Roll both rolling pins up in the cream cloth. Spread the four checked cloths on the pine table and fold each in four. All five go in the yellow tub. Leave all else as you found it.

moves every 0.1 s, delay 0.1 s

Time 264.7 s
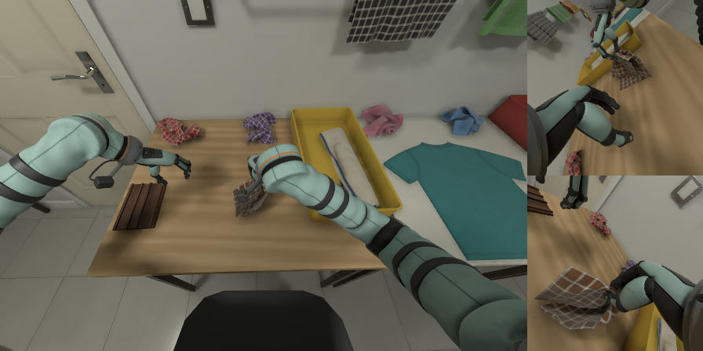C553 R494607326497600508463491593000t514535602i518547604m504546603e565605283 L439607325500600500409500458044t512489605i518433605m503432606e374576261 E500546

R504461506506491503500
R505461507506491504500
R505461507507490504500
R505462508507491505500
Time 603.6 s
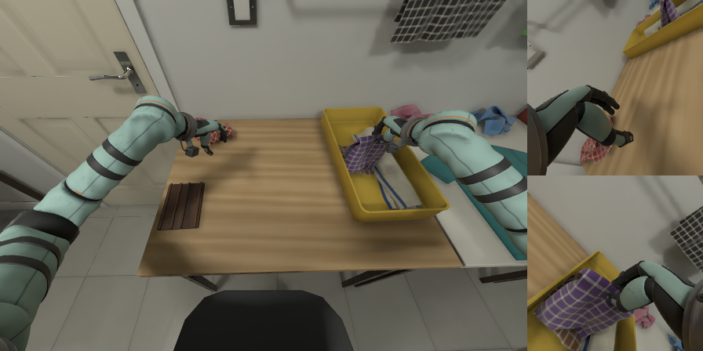C553 R583603355499596527498473596000t512537602i518548605m504550605e619583258 L464603352508599511443514419044t512489605i518432605m503432605e396588282 E500546

R499523482
R500522479501500500500
R499521477
R499520476
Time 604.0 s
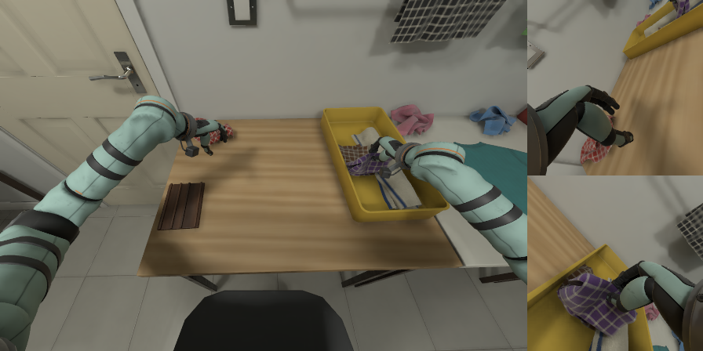C553 R583614347500596529498471596000t512537602i518548605m504550605e620589249 L464603352508599511443514419044t512489605i518432605m503432605e396588282 E500546

R500519476499500500500
R500517477498500500500
R499516478496500500500
R499515478496500500500
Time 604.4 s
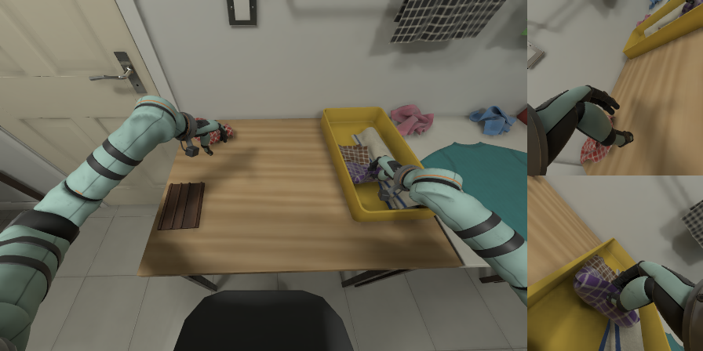C553 R583623337500596527498473596000t512537602i518548605m504550605e620593239 L464603352508599511443514419044t512489605i518432605m503432605e396588282 E500546

R500513479495500500500
R500511482494500500500
R500508486495500500500
R500505490496500499500
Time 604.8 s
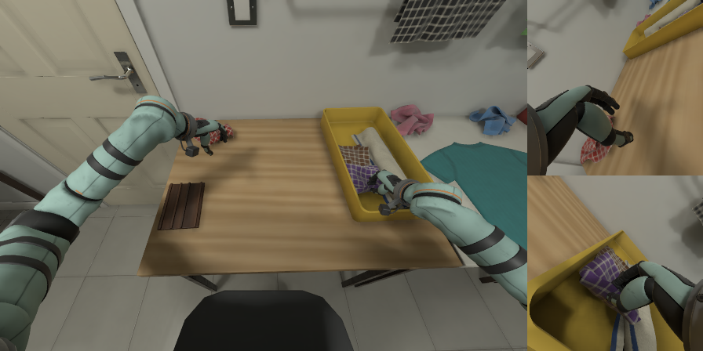C553 R583629329500598520498480598000t512537602i518548605m504550605e621593233 L464603352508599511443514419044t512489605i518432605m503432605e396588282 E500546

R499502495
R499500498
hold
hold
R500498498499500500500
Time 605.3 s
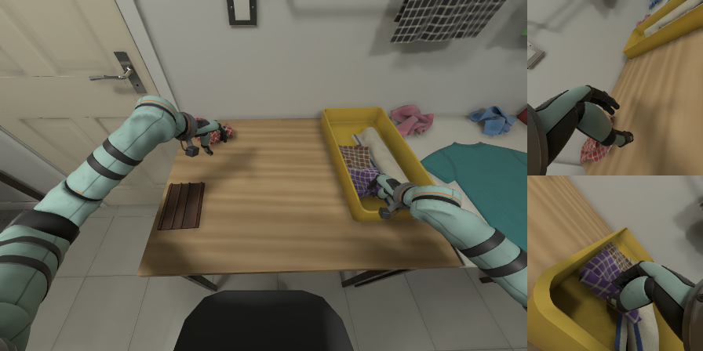C553 R583630327500598517498483598000t512537602i518548605m504550605e621592232 L464603352508599511443514419044t512489605i518432605m503432605e396588282 E500546

R500498497498500500500t503518491i499485493m500493496
R500499496497500500500t501502499i499497498m499499499
R499499495496500500500t500491502i499503500m499502500
R499498495496500500500t500485503i499509501m499506501
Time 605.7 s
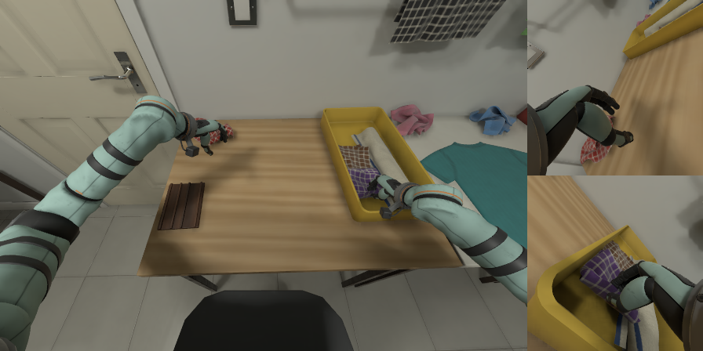C553 R583630325500599514498486599000t512536602i518548604m504550605e622591232 L464603352508599511443514419044t512489605i518432605m503432605e396588282 E500546

R500499495496500500500t501487503i500507501m500504501
R500499495495500500500t500488502i500509501m500507501
R500500495495500500500t500494500i500505500m500505500
R500501496496500500500
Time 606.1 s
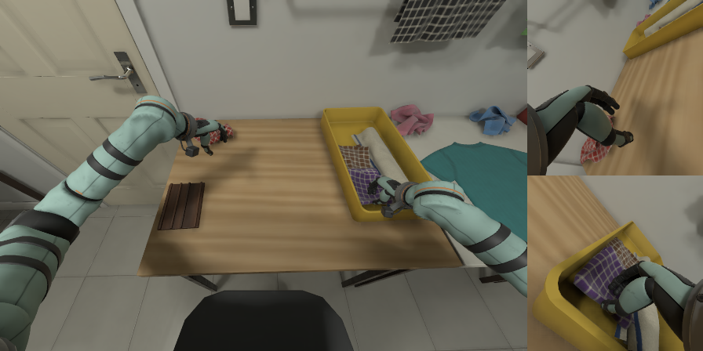C553 R583631323500600507498493600022t513522605i518557605m503556606e623589234 L464603352508599511443514419044t512489605i518432605m503432605e396588282 E500546

R499503496496500500500
R499503497496500500500
R500502497
R500497498499500499500
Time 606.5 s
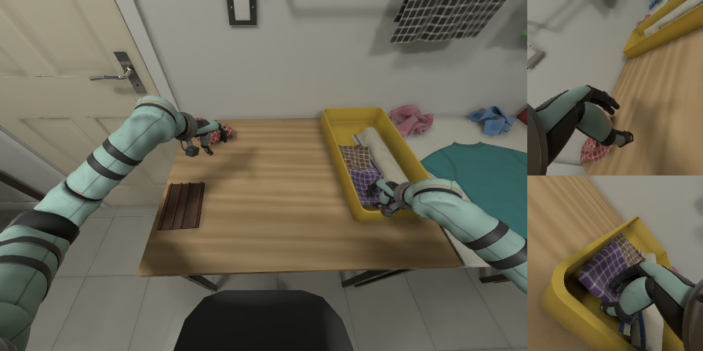C553 R583633322500600501498499600027t513520604i518559605m503559605e624588235 L464603352508599511443514419044t512489605i518432605m503432605e396588282 E500546

R499490499
R499483500
R500480501
R499486500
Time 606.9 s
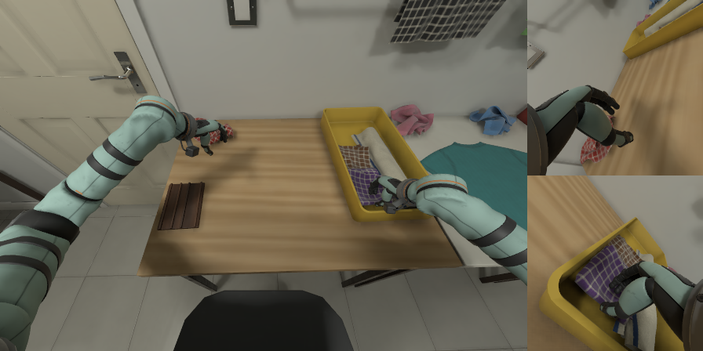C553 R583628322501600500498500600027t513520604i518559605m503559605e625586236 L464603352508599511443514419044t512489605i518432605m503432605e396588282 E500546

hold
hold
hold
R500488501
R499477503
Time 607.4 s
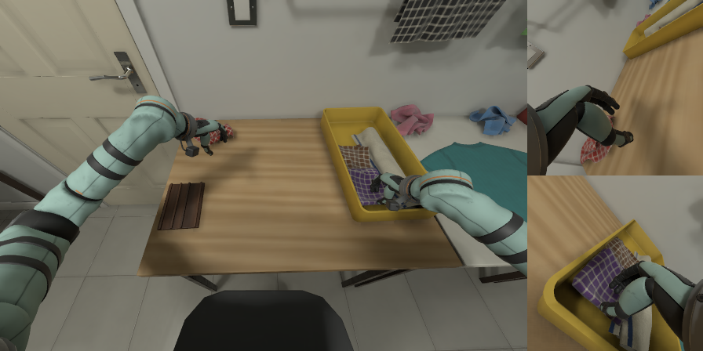C553 R583626322501600500498500600027t513520604i518559605m503559605e625584237 L464603352508599511443514419044t512489605i518432605m503432605e396588282 E500546

R497468505 L499498499
R494461507500499500500t500498500i500502500m500502500
R487458508500497500500
R481460509500496500500t500498500i500502500m500502500
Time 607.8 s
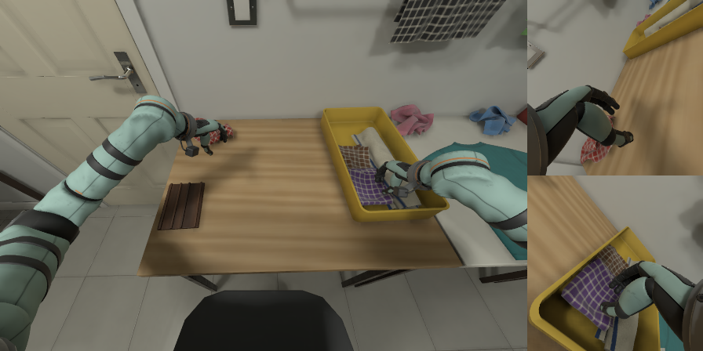C553 R582615324501600500497500600027t513520604i518559605m503559605e627576242 L464603352508599511443514419044t512489605i518432605m503432605e396588282 E500546

R477465510500495500500e494492530
R474471510500494501500t500498500i500501500m500501500
R470476510501494501500t500499500i500501500
R466478510503494501500t500499500m500501500
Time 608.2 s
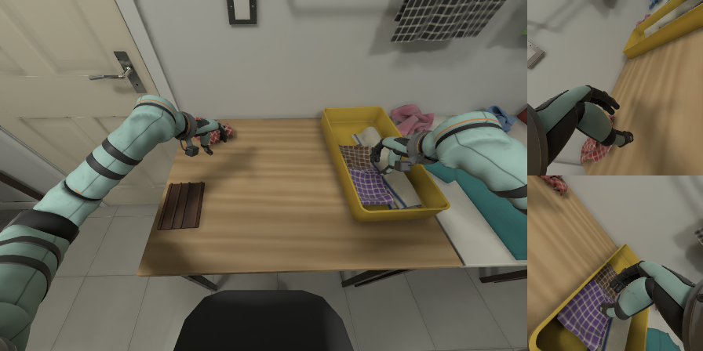C553 R572598329500600500489500599031t512517604i518561605m503561605e626571254 L464602352508599511443514419044t512489605i518432605m503432605e396588282 E500546

R462482510503493501500
R460485509503493501500
R465490507504494501500
R474494505503495501500
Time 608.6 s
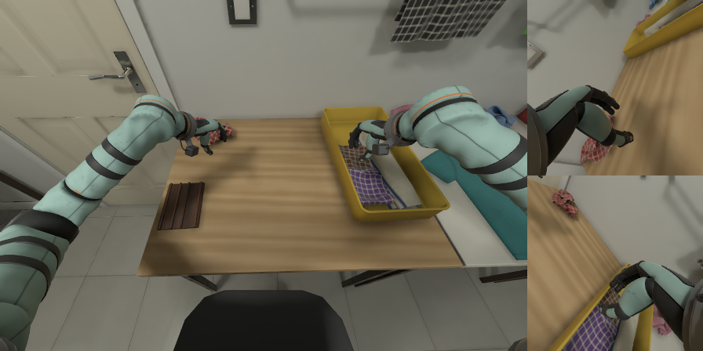C553 R556590334500600504480496598033t512517604i518562605m503562605e619571269 L464602352508599511443514419044t512489605i518432605m503432605e396588282 E500546

R486497502
hold
hold
hold
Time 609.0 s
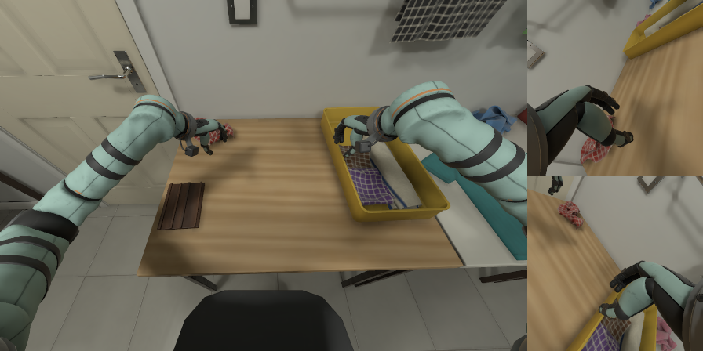C553 R549589336499600506475493597033t512517604i518562605m503562605e615572274 L464602352508599511443514419044t512489605i518432605m503432605e396588282 E500546

hold
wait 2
R501499499
hold
hold
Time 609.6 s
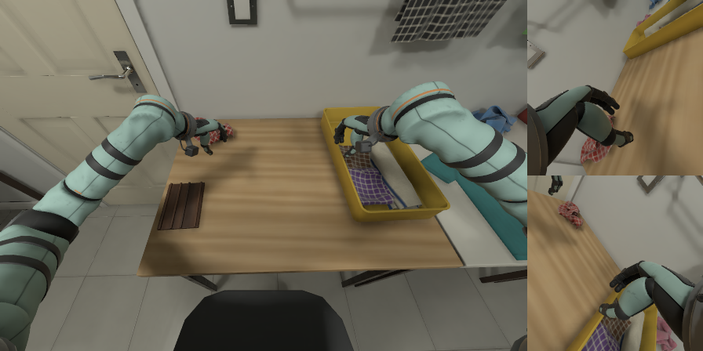C553 R549589336499600507475493597033t512517604i518562605m503562605e615572274 L464602352508599511443514419044t512489605i518432605m503432605e396588282 E500546

hold
L490497503501498499500
L478496508502496499500t500499500i500501500
R499498499 L469497513502494499500
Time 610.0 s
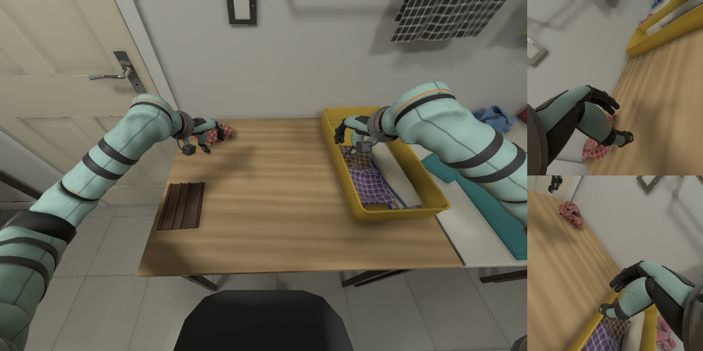C553 R549589336499600507475493597033t512517604i518562605m503562605e615572273 L461602353508599512445515418044t512489605i518432605m503432605e395588281 E500546

L463497518503492498500
L461497521503491498500m500501500
L462498522503491499500
L464500523504490499500t500499500i500501500
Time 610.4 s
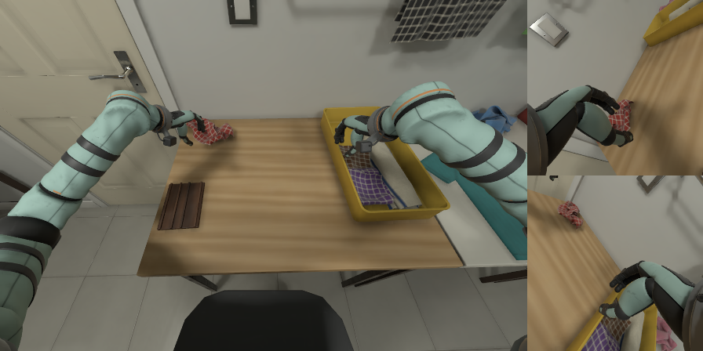C553 R549589336499600507475493597033t512517604i518562605m503562605e615572274 L445601362509598517455519413043t512489605i518433605m503433605e391587278 E500546

L465501524504489499500
L466504526504488499500t500495500i499503500m500502500
L468505527504488499500t500499500i500501500m500501500e509504505
Re498505500 L475505522503490500500t500496500i500503500m500502500e510504506
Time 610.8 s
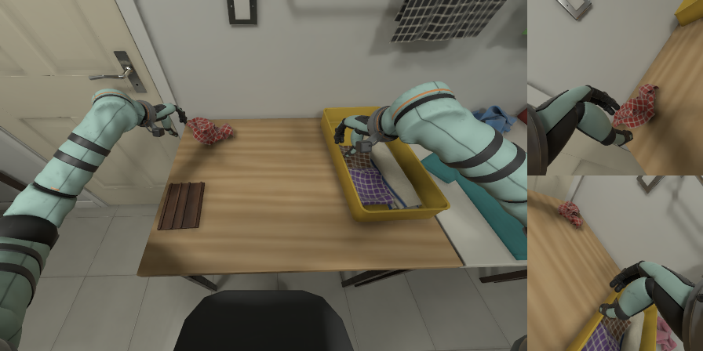C553 R549589336499600507475493597033t512517604i518562605m503562605e615572274 L431603373508597523469524408041t512487605i518434605m503434605e390586278 E500546

L483504516503493500500t500501500i500499500m500501500
L492502508502496500500i500499500m501500500
Li500499500m500499500
hold
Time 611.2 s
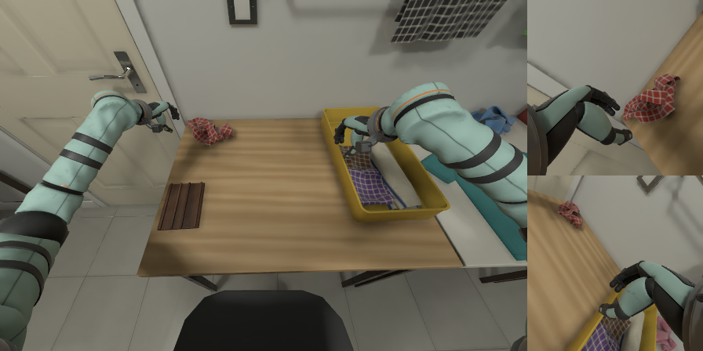C553 R549589336499600507475493597033t512517604i518562605m503562605e615573273 L423605381506596527480528406039t512486605i518434605m504435605e393588279 E500546

hold
hold
B500500501
B500500509
B500500523
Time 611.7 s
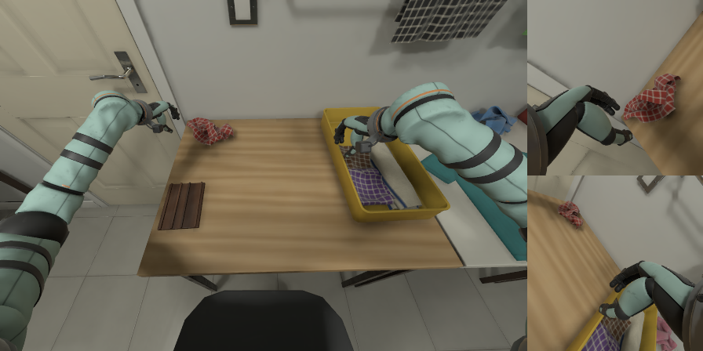C553 R549589336499600507475493597033t512517604i518562605m503562605e615573273 L423605381506596527480528406040t512487605i518434605m503434605e393588280 E500546

B500500538
B500500550
B500500560
B500500566
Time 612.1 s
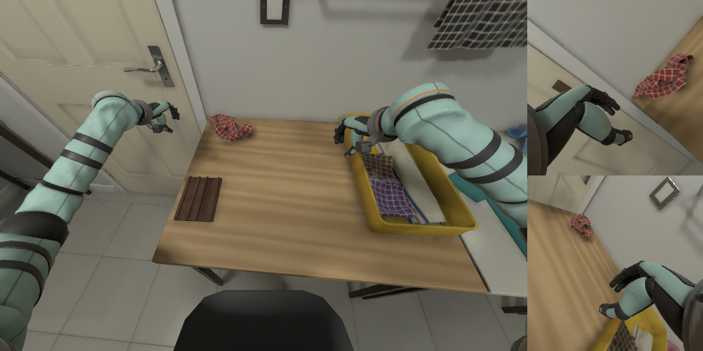C553 R549589336499600507475493597033t512517604i518562605m503562605e616573271 L423605381506596527480528406040t512487605i518434605m503434605e394588282 E500546

B500500567
B500500564
B500500558
B500500547
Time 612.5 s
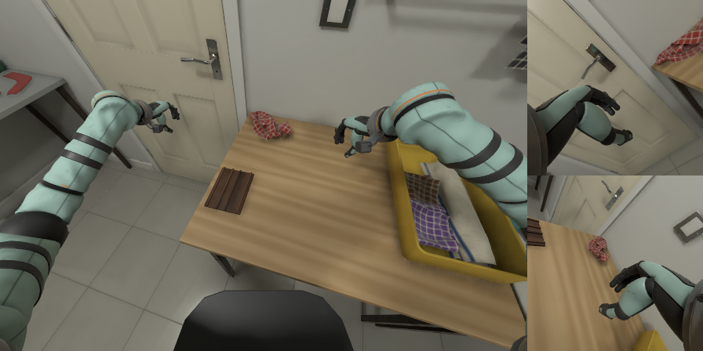C553 R549589336499600506475493597033t512517604i518562605m503562605e615573274 L423605381506596527480528406040t512487605i518434605m503434605e393588279 E500546

B500500534
B500500518
hold
hold
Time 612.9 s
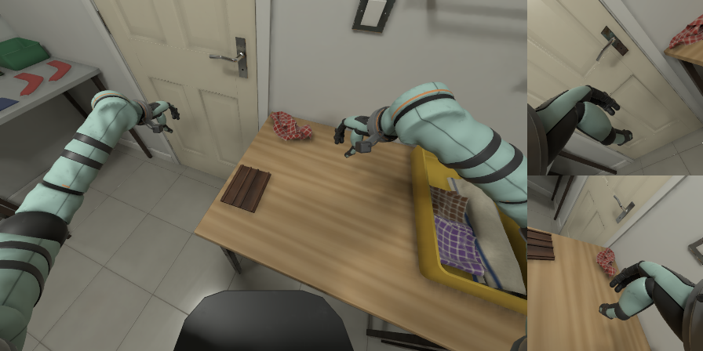C553 R549589336499600506475493597033t512517604i518562605m503562605e615573274 L423605381506596527480528406040t512487605i518434605m503434605e393588279 E500546

hold
hold
hold
R500500501501503502500m500499500 L503499498499502500500i500501500m500501500
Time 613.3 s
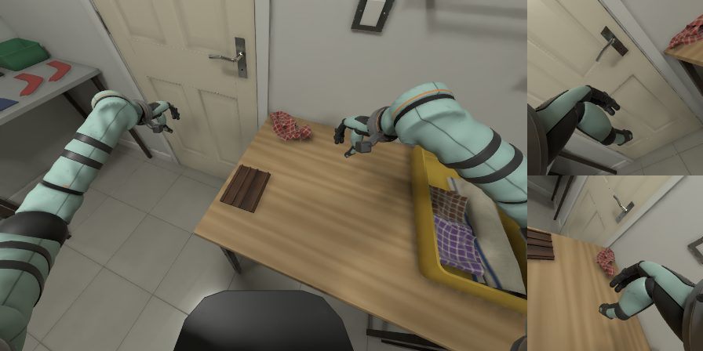C553 R549589336499600507475493597033t512517604i518562605m503562605e615573274 L423605381506596527480528406040t512487605i518434605m503434605e393588279 E500546

R500502504502506504500t500502500i500498500m500498500 L508499498499503500500t500499500
R501505507504509506500t501504500 L512499497498505501500t501495500i500503500m500502500
R501506509505512507500t500502500m500498500 L515499497498507501500t500499500i500501500m500501500
R501507510505513508500t500503500i500498500 L516498497498507500500t500495499i500503499m500502499
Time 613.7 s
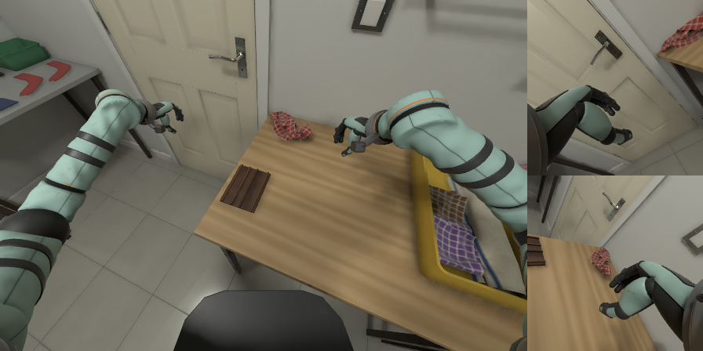C553 R549591339492599511487488598029t513519604i518560605m503561605e614576273 L427606380507597524474525407036t513485605i518436605m503436605e394587280 E500546

R500507511505513508500t501508499i500495499m500496499 L516499496497507500500t500501500i500501500m500501500
R500507510505512508500t500501500i500499500m500499500 L516500496497508501500t500501500
R500507510505512508500t500499500 L516499497498508500500t500502500i500499500
R500507510505513508500 L517500496498508500500
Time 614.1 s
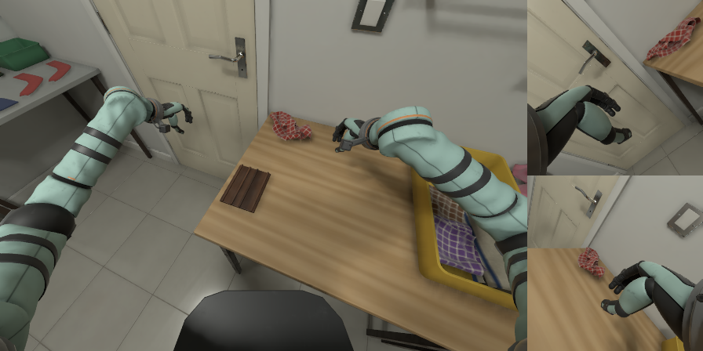C553 R549595345483596520508481598022t513523604i518558605m503558605e612583271 L434606379508598520463521410035t513484604i518437605m503437605e396586283 E500546

R500507511505513507500 L517500496498508501500
R500508511504513507500 L517499496498508500500
R500508511505513507500t500499500 L518499496498509500500
R499508511505513508500 L518500496499509500500
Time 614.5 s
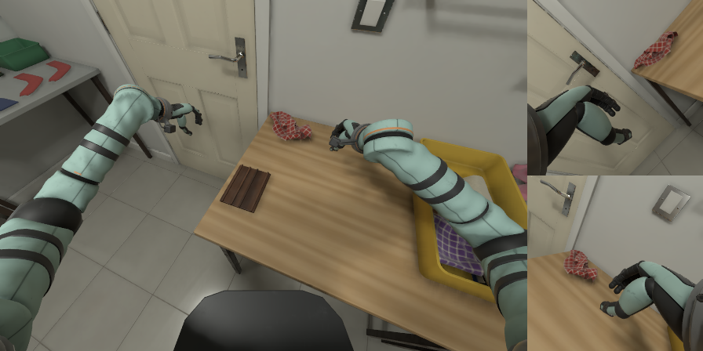C553 R549599351477592531530477593026t513520604i518559605m503559605e607590271 L442607377510598515451518415035t513485604i518437605m503437605e398586285 E500546

R499508511505513508500 L518499496499509500500
R500508512505513507500 L519499496499509500500
R499508513505513507500 L520500496499510500500
R499509513505513507500 L520500496499510499500
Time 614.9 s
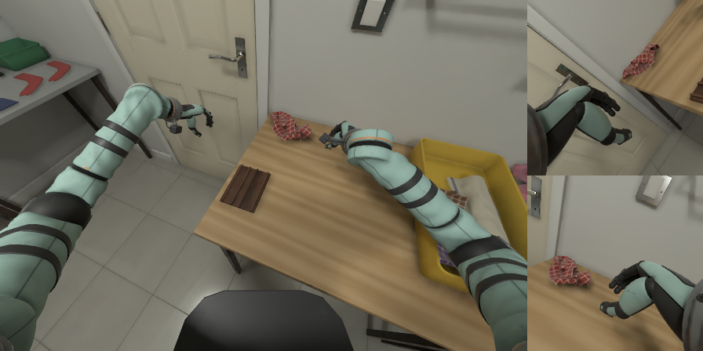C553 R549603357474587542551475583026t513520604i518559605m503559605e601597271 L451607376512599512440517422036t513485604i518437605m503437605e402585288 E500546

R499510513505513506500 L520500495500510499500
R499510514505513506500 L521500495500511500500
R499510515506513506500 L522500495500512500500
R499511516506514506500 L524500495500513499500
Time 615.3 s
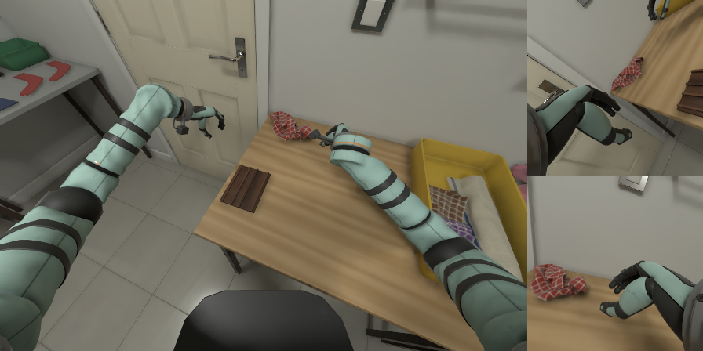C553 R548608364475581554569475569026t513520604i518559605m503559605e592603272 L460608374514599509427517433036t513485604i518437605m503437605e406585291 E500546

R499512517506514506500e479505508 L526500494500513499500
R499513519507514505500 L528500494501514499500
R499513520507514505500 L530501494501515498500
R498513520507512504500 L530500494501515497500
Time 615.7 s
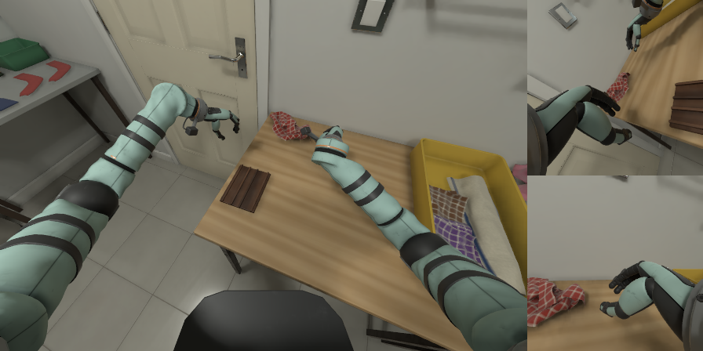C553 R548614373481573566584476550026t513520604i518559605m503559605e583606275 L472609372517598506415518450036t513485604i518437605m503437605e413585294 E500546

R498513520507511503500 L529500493502515498500
R498514520507509502500 L529500493503515498500
R499513520506508502500 L529501493503514497500
R500510516505506501500 L524500495503512497500
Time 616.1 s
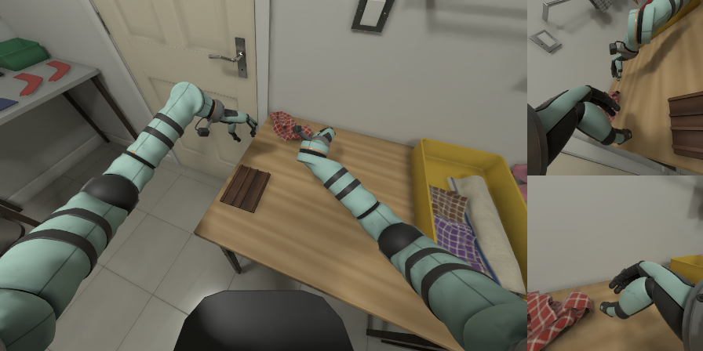C553 R548621383490565575591476533026t513520604i518559605m503559605e573606279 L486610369522597505407523472036t513485604i518437605m503437605e422584297 E500546

R499506511504503501500e491492511 L516499496502508498500
R499502505 L508499497501504499500
hold
hold
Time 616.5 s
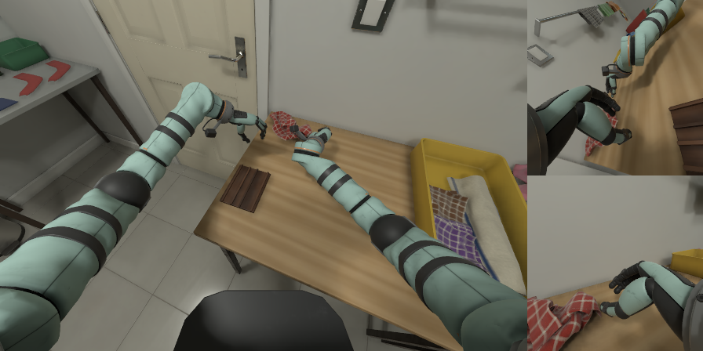C553 R547624387492561579593476528026t513520604i518559605m503559605e568604283 L492610368525597505405526483036t513485604i518437605m503437605e428584298 E500546

L500498498
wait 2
R499501500501501500500
R498503500502501501500
R498505500502501502500
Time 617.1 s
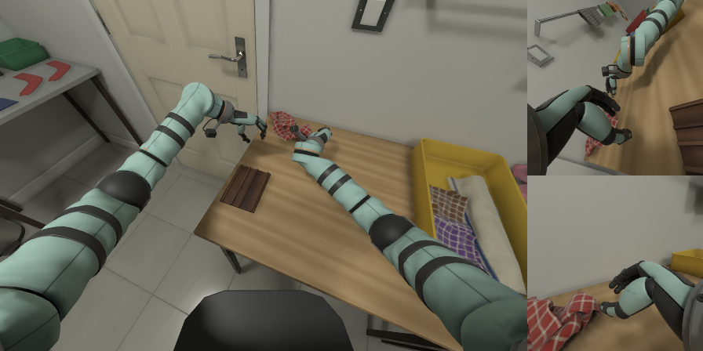C553 R547624388493561579593476528026t513520604i518559605m503559605e568604283 L492610368525597505405526482036t513485604i518437605m503437605e428584299 E500546

R498507501503501503500
R498508501503501503500e490502500
R499508501502501503500e488502499
R500507502502501502500e490500500
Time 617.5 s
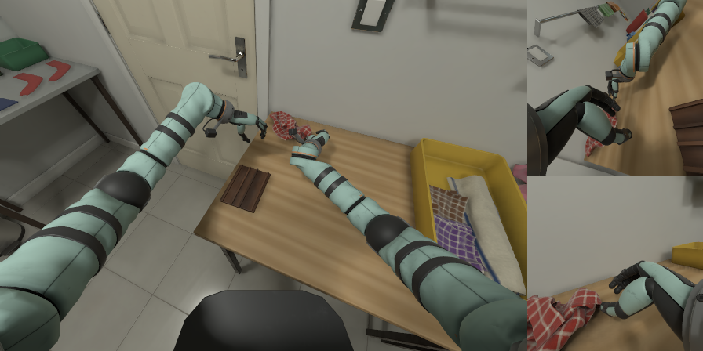C553 R546628389491558581594478525026t513520604i518559605m503559605e565604283 L492610368525597505405526482036t513485604i518437605m503437605e428584299 E500546

R500507502503500502500e492499502
R501508503503500502500e493499502
R502507504502500502500e492497504
R502506505501500502500e493495506
